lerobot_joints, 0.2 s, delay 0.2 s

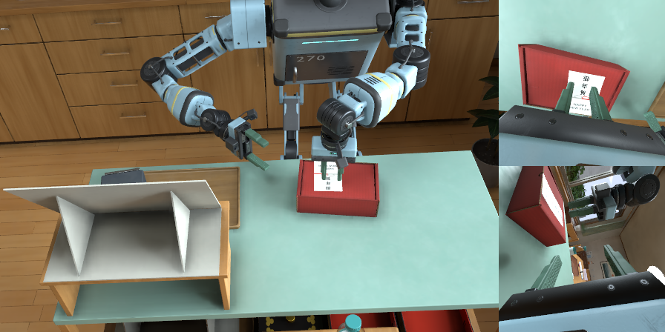R joints 46 67 -29 126 26 -3 -53, 533 -220 126, 74 67 0, 0 1 100, 80. L joints 129 -7 -90 46 95 -94 44, 610 -41 113, -1 0 -100, -14 -99 0, 30. Torso joints 328. Base. Camera 1599 -212 1184, -70 -3 -72, 1 100 -6
{"right_j1.pos": 46.4, "right_j2.pos": 66.7, "right_j3.pos": -29.2, "right_j4.pos": 125.6, "right_j5.pos": 26.3, "right_j6.pos": -3.2, "right_j7.pos": -53.0, "right_grip.pos": 73, "left_j1.pos": 128.8, "left_j2.pos": -6.5, "left_j3.pos": -89.9, "left_j4.pos": 45.8, "left_j5.pos": 95.5, "left_j6.pos": -94.3, "left_j7.pos": 44.5, "left_grip.pos": 27, "t1.pos": 328.5, "forward.pos": 0.0, "left.pos": 0.0, "turn_left.pos": 0.0}

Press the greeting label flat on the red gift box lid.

{"right_j1.pos": 46.4, "right_j2.pos": 66.7, "right_j3.pos": -29.2, "right_j4.pos": 125.6, "right_j5.pos": 26.3, "right_j6.pos": -3.2, "right_j7.pos": -53.0, "right_grip.pos": 73, "left_j1.pos": 125.9, "left_j2.pos": -7.2, "left_j3.pos": -90.3, "left_j4.pos": 46.2, "left_j5.pos": 93.4, "left_j6.pos": -92.0, "left_j7.pos": 45.3, "left_grip.pos": 27, "t1.pos": 328.5, "forward.pos": 0.1, "left.pos": 0.1, "turn_left.pos": 0.0}
